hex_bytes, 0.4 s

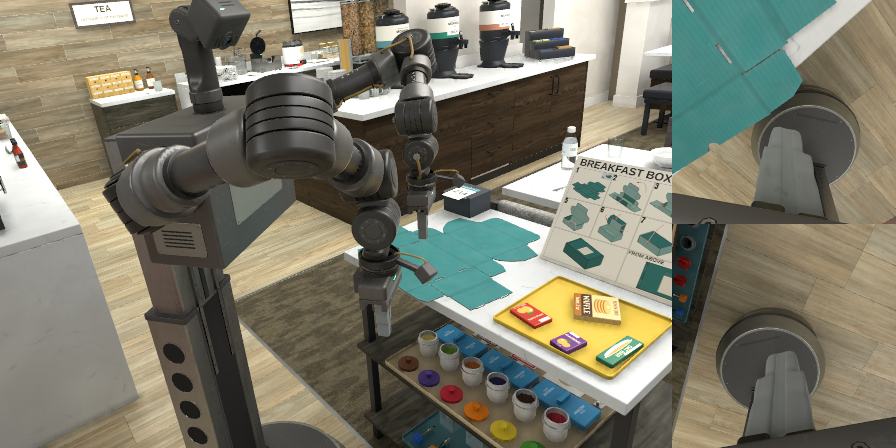R 32 536 732, 0 100 0, -33 0 -94, 0. L 160 536 1101, 0 100 0, -33 0 -94, 0. Base. Camera 719, -4 41 91, 99 10 0

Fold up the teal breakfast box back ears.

800800800800800800FF97FC7FF801800800800FF69B1836B40
